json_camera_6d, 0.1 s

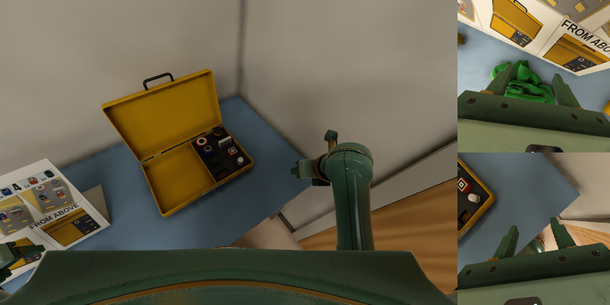R 244 60 556, 0 17 99, 100 -2 0, 58. L -555 292 461, -16 36 92, 71 -60 36, 71. Base. Head 0 56. Camera 676, 0 -56 -83
{"right": {"position": [0.244, 0.060, 0.556], "rotation": [-0.017, -0.986, 0.167, 1.000, -0.017, 0.003], "gripper": 0.058}, "left": {"position": [-0.555, 0.292, 0.461], "rotation": [-0.683, -0.712, 0.163, 0.714, -0.602, 0.359], "gripper": 0.071}, "base": [0.000, 0.000, 0.000], "head": [0.001, 0.976]}

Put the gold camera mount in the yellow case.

{"right": {"position": [0.252, 0.062, 0.550], "rotation": [-0.006, -0.986, 0.166, 1.000, -0.007, -0.004], "gripper": 0.058}, "left": {"position": [-0.606, 0.332, 0.447], "rotation": [-0.772, -0.620, 0.137, 0.612, -0.669, 0.422], "gripper": 0.071}, "base": [0.000, 0.000, 0.000], "head": [0.001, 0.976]}
